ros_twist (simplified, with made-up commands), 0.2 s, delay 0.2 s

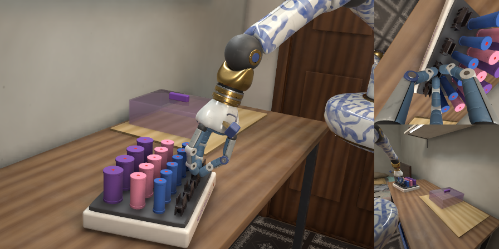R 356 607 86, 19 23 -96, 96 16 23, 11, tips 0 -6 146, 13 6 144, -18 9 146. Base. Camera -3 1322 445, 46 -83 -31, -86 -50 6

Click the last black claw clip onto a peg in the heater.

twist: {linear: {x: 0.001, y: 0.001, z: 0.013}, angular: {x: 0.00, y: 0.00, z: 0.00}}
gripper: {position: 0.018}
thumb: {thumb_x: 0.000, thumb_y: -0.011, thumb_z: 0.002}
index: {index_x: 0.006, index_y: 0.005, index_z: 0.000}
middle: {middle_x: -0.011, middle_y: 0.005, middle_z: -0.001}
cmd_vel: {linear: {x: 0.000, y: 0.000}, angular: {z: 0.00}}
